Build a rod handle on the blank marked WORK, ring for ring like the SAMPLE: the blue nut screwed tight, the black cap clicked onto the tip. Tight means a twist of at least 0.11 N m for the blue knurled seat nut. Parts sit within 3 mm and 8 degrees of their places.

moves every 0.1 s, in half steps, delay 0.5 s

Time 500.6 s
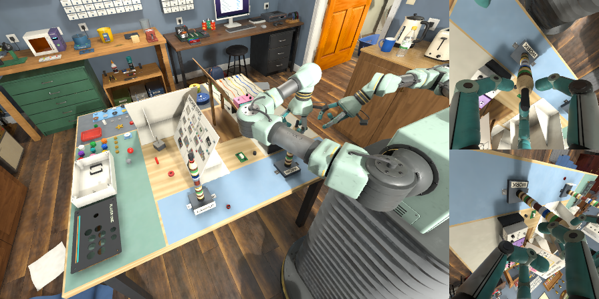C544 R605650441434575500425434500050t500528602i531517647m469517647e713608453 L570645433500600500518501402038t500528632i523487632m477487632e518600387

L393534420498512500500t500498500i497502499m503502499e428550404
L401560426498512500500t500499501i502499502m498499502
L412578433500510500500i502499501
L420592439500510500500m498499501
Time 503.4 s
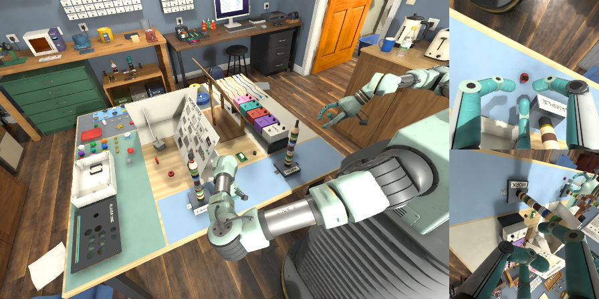C544 R605650441434575500425434500050t500528602i531517647m469517647e713609453 L493703377501600500484500401031t500524633i520488633m479488632e498631308

L504496500
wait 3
L502516502500500502500
L502534504
L502548504
L502548502
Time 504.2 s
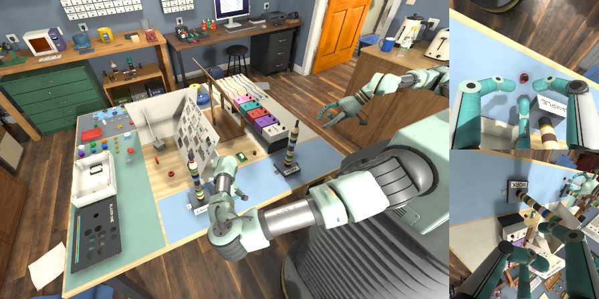C544 R605650441434575500425434500050t500528602i531517647m469517647e713609453 L494703377501600500484500401031t500524633i520488633m479488632e498631308

L502538500
L502528498500502502500
L504514498
hold
hold
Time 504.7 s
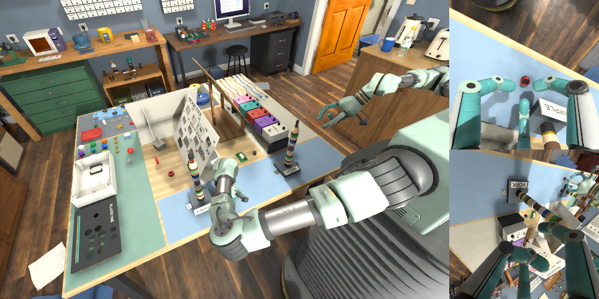C544 R605650441434575500425434500050t500528603i531517647m469517647e713609453 L494708378500600500484500401031t500524633i520488633m479488632e499634309

hold
Lt500495500i497502500m504502500
Lt500494500i496503500
Li496503500m504502500
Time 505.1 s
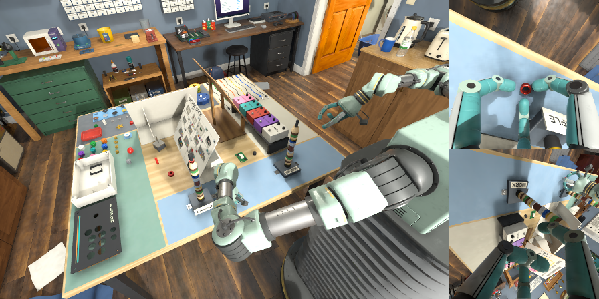C544 R605650441434575500425434500050t500528603i531517647m469517647e713609453 L494714378500600500483500401031t500524633i520488633m479488632e500638310

Lt500496500i496502500m504502500
Lt500497500i496502500m504502500
Lt500496500i496502500m504502500
Lt500496500i496502500m504503500
Lt500500499i499501499m501501499
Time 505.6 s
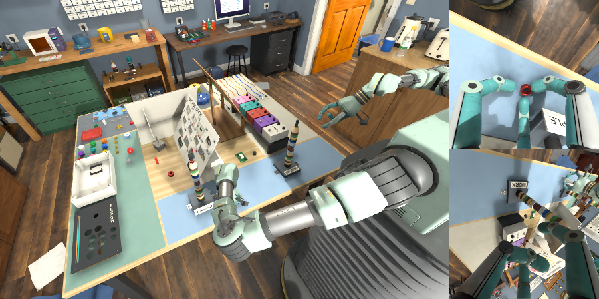C544 R605650441434575500425434500050t500528602i531517647m469517647e713609453 L494714378499600500483500401025t500520633i518490633m482490633e500638310

Lt500499498i496502497m504502497
Lt500496496i494504495m506503495
Li493504495m507504495
Lt500498498i497502498m503502498
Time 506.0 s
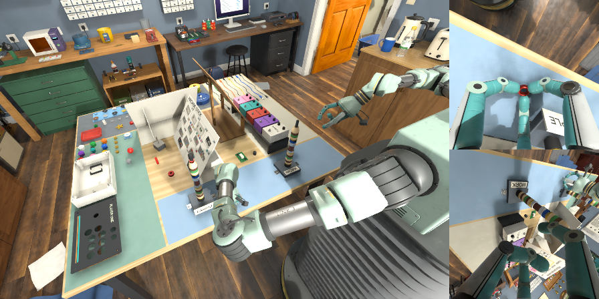C544 R605650441434575500425434500050t500528603i531517647m469517647e713609453 L494714378499600500483500401016t500515633i514492633m486492633e500638310

Lt500498499
hold
hold
L502478500
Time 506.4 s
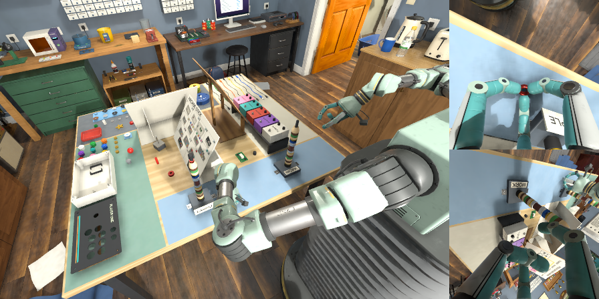C544 R605650441434575500425434500050t500528602i531517647m469517647e713609453 L494714378499600500483500401013t500515632i513493632m487493632e500638310

L506458502500502500500
L519432511500508500500
L535420520500518500500i496502498m504502498
L554408533500528500500t500496498i494503497m505503497
L569404542500536500500m506504497
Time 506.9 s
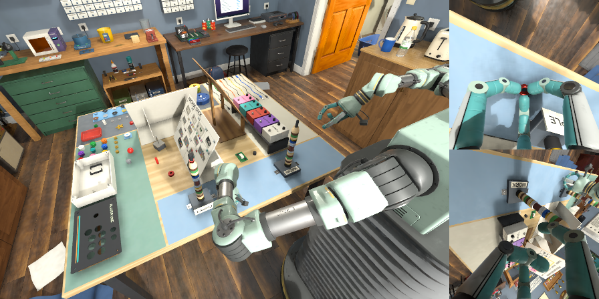C544 R605650441434575500425434500050t500528602i531517647m469517647e713609453 L494714378499600500483500401013t500515632i513493632m487493632e500638310

L579400547500540500500t500495497i493503496
L581398549498542500500m506504496
L581398549498542500500
L581398549500544500500
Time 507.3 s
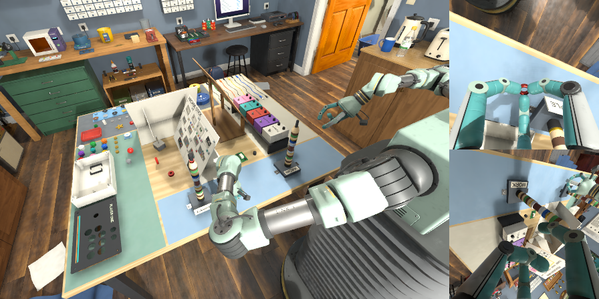C544 R605650441434575500425434500050t500528603i531517647m469517647e713609453 L497703380499600500477500403013t500515632i513493632m487493632e498634310

L581398549500544500500
L583398549500544500500
L583398551498542500500e503456606
L583398551498542498500e509450610
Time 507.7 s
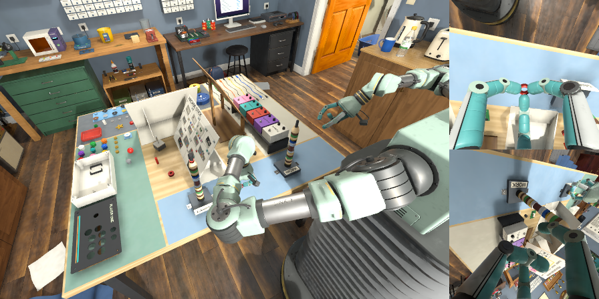C544 R605650441434575500425434500050t500528602i531517647m469517647e713609453 L512684390499600500452500412013t500515632i512493632m487493632e496629321

L581398549498542498500
L581398549500542500500e516418603
L581398549500542500500
L583398549500544500500e530400596
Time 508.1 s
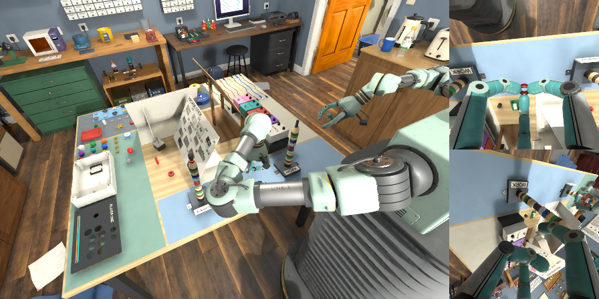C544 R605650441434575500425434500050t500528603i531517647m469517647e713609453 L526667399499600500431500428013t500515632i512493632m487493632e495623337

Re496500500 L585402551500544498500e540408596
L586406557500544500500e550406593
L588418563500544500500
L590432569500544500500e570432594
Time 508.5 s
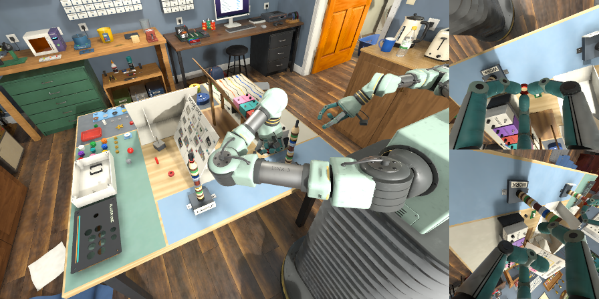C544 R605650441434575500425434500050t500528603i531517647m469517647e713609453 L539650408499600500415499447013t500515632i512493632m487493632e497610355

L586448569500540498500e571448586
L578464563500536498500e567466574
L557478549502528500500e554492559
L540490534502520500500e541506544
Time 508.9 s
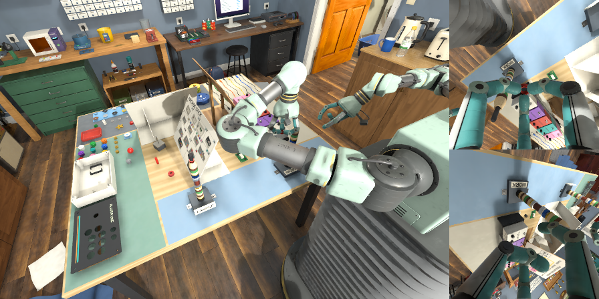C544 R605650441434575500425434500050t500528602i531517647m469517647e713609453 L554634418499600500404499472013t500515632i512493632m487493632e505593371

L523498519502512500500
L513502511
L506504504
hold
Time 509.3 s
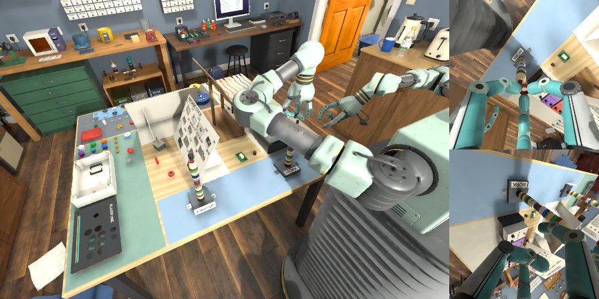C544 R606650441434575500425434500050t500528603i531517647m469517647e713609453 L568627429499600499400499493013t500515632i512493632m487493632e517586384

L502504498
L500504498
L500504498
L500504498
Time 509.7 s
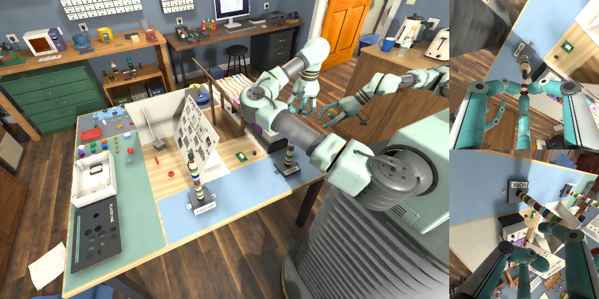C544 R605650441434575500425434500050t500528602i531517647m469517647e713609453 L571627432499600500400499499013t500515632i512493632m487493632e520587388

L500504496
L500504496500502500500
hold
hold
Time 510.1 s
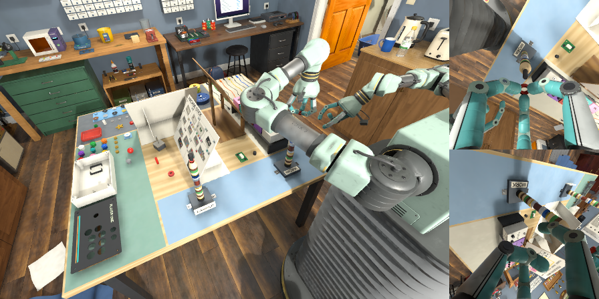C544 R605650441434575500425434500050t500528603i531517647m469517647e713609453 L571628433499600500400499499013t500515632i512493632m487493632e520588388

hold
hold
hold
L498498496t500496498i494504496m506505495
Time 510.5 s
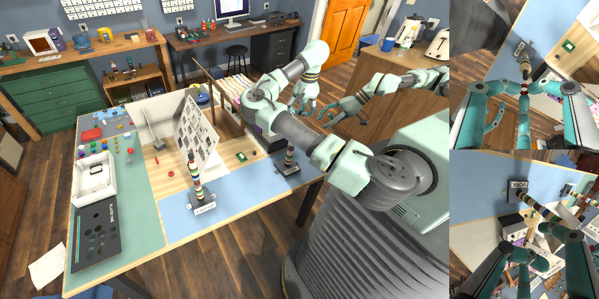C544 R605650441434575500425434500050t500528602i531517647m469517647e713609453 L571629432499600500400499499013t500515632i512493632m487493632e520588388

hold
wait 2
L496512494
L494526492
L492534493500498498500
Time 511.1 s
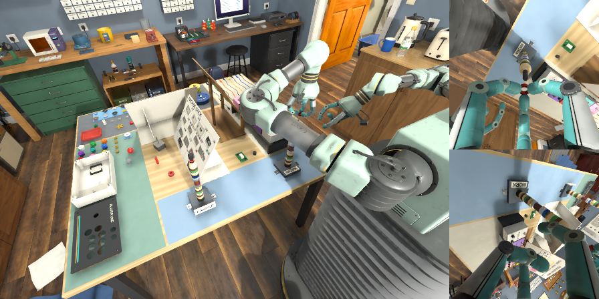C544 R605650441434575500425434500050t500528602i531517647m469517647e713609453 L571629432499600500400499500013t500515632i513494632m487493632e520589388

L494532494
L498528496
L500528498
L500530498
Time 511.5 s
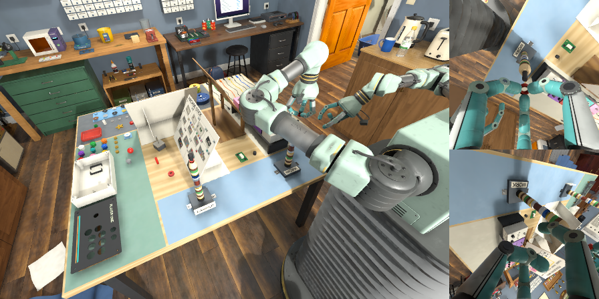C544 R605650441434575500425434500050t500528603i531517647m469517647e713609453 L571631432499600500400499500013t500515633i513494632m487493632e520589388

L500536496
L498534496
L498530496e502536502
L498520496e502528502
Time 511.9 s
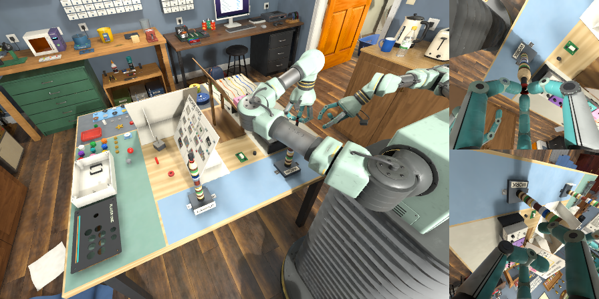C544 R605650441434575500425434500050t500528602i531517647m469517647e713609453 L570636432500600500400500499013t500515633i513494632m487494632e518594387

Le502518502
hold
hold
hold
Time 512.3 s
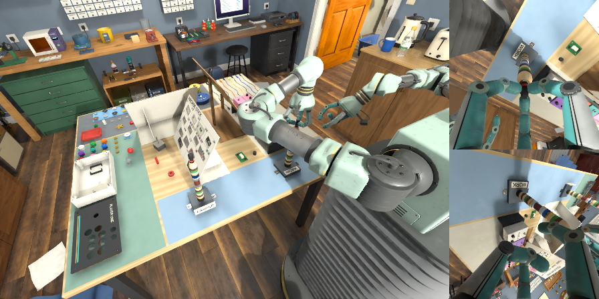C544 R606650441434575500425434500050t500528603i531517647m469517647e713609453 L570642432500600500400500499013t500515633i512494632m487494632e518599387

Lt500498499i497502498m503502498
Lt500501500i499500500m501500500
Lt500502500i501499500m499499500
Lt500503500i503498500m497499500
L498498496t500504500i504498500m496498500
Lt500507500i507496500m493496500
